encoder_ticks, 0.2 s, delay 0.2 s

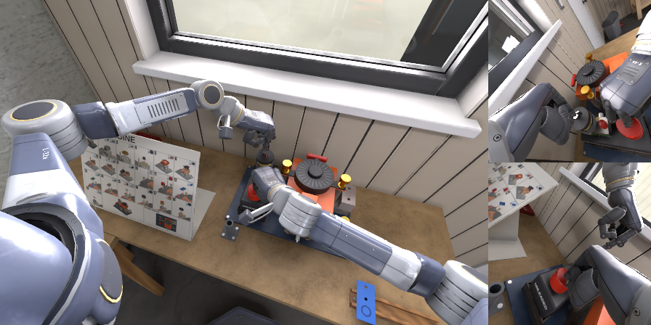R joints 20 50 -93 98 6 -51 55, 468 109 131, 27 22 -94, 74 58 35, 0, tips 21 44 80, 17 50 125, 6 44 74, -10 40 66, -22 38 60. L joints 47 85 -95 82 113 -44 -40, 560 118 217, 9 -14 -99, -46 87 -17, 0, tips 21 -44 80, 17 -48 125, 6 -43 75, -10 -40 66, -22 -39 59. Torso joints 620. Base. Camera 102 24 690, 62 21 -76, 32 -95 0
2281,2612,988,3158,2120,1470,2669,0,21,44,80,17,50,125,6,44,74,-10,40,66,-22,38,60,2582,3018,968,2976,3339,1543,1590,0,21,-44,80,17,-48,125,6,-43,75,-10,-40,66,-22,-39,59,620,0,0,2048

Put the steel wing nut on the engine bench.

2271,2608,984,3130,2122,1475,2669,0,21,44,80,15,61,127,6,44,75,-10,40,66,-22,38,60,2473,3055,991,2843,3372,1379,1505,0,21,-45,81,17,-48,125,6,-44,75,-10,-40,66,-22,-39,59,619,0,0,2048
